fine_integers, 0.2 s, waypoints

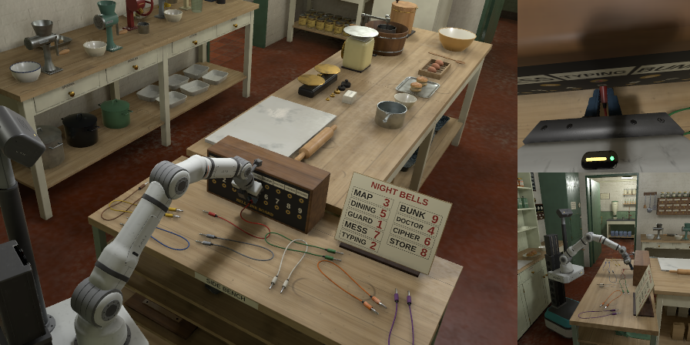R 786 229 77, 44 17 -88, 35 -94 -1, 13. Base. Camera -282 -1109 1297, 53 65 -54, 80 -60 6
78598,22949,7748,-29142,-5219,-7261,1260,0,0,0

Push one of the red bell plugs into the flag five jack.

78723,23001,7710,-29001,-5188,-7598,2662,7,0,0
